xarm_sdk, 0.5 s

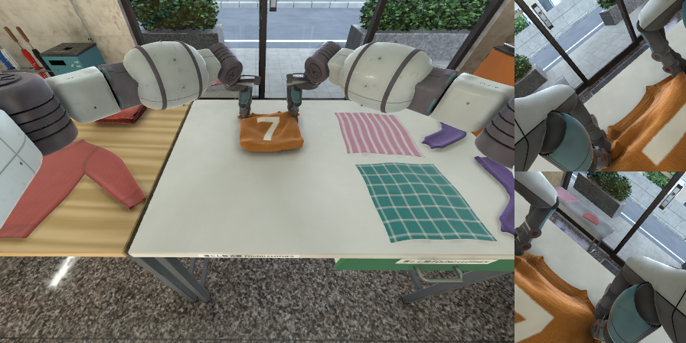R 971 -143 837, 0 1 -100, 98 21 0, 0, tips 20 46 153, 27 64 154, 7 63 154. L 969 52 833, 1 0 -100, -98 21 -1, 0, tips 21 -45 153, 30 -61 155, 5 -59 154. Base. Head 0 48. Camera 245 0 1274, 67 0 -74, 0 -100 0
right.set_servo_cartesian([971.0, -142.7, 836.9, 179.8, -0.4, 102.2])
right.set_gripper_position(0)
right.move_thumb(20.4, 46.2, 152.8)
right.move_index(27.4, 64.2, 154.4)
right.move_middle(6.7, 62.6, 154.2)
left.set_servo_cartesian([968.5, 51.7, 833.3, -179.7, 0.1, -102.4])
left.set_gripper_position(0)
left.move_thumb(21.1, -44.9, 153.1)
left.move_index(30.3, -61.2, 154.5)
left.move_middle(5.3, -59.4, 153.9)
base.move(0.0, 0.0, 0.0)
head.move(0.1, 48.0)

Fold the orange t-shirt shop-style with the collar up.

right.set_servo_cartesian([1015.0, -142.2, 836.7, 179.5, -0.3, 102.2])
right.set_gripper_position(3)
right.move_thumb(25.0, 77.3, 139.2)
right.move_index(28.7, 43.3, 144.9)
right.move_middle(6.8, 52.3, 148.6)
left.set_servo_cartesian([1011.9, 50.6, 832.2, -179.4, 0.2, -102.4])
left.move_thumb(25.1, -78.3, 139.1)
left.move_index(28.1, -38.7, 143.7)
left.move_middle(6.9, -49.9, 148.8)
